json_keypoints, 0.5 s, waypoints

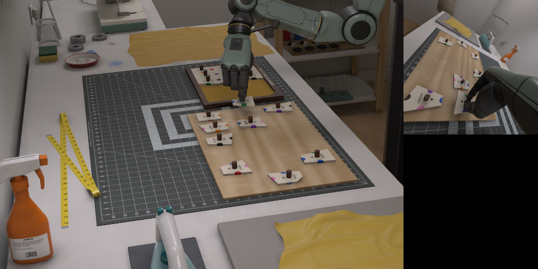R 530 -218 67, 0 0 -100, 84 54 0, 0, tips 20 43 149, 22 69 150, 8 54 76, -13 51 68. Base. Camera 1790 1010 795, -60 -67 -44, -73 68 -5
{"arm": {"points": [530.1, -218.4, 187.1, 521.9, -223.9, 67.1, 538.7, -213.0, 67.1], "thumb": [19.6, 43.1, 148.7], "index": [21.7, 69.1, 150.2], "middle": [7.8, 53.6, 76.0], "ring": [-13.4, 50.6, 67.6]}, "base": [0.0, 0.0, 0.000]}

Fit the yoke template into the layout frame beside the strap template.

{"arm": {"points": [515.9, -260.4, 196.1, 506.0, -260.0, 76.1, 526.0, -260.9, 76.1], "thumb": [20.7, 53.9, 145.6], "index": [23.4, 58.3, 146.5], "middle": [7.8, 53.1, 76.4], "ring": [-13.3, 50.3, 68.1]}}
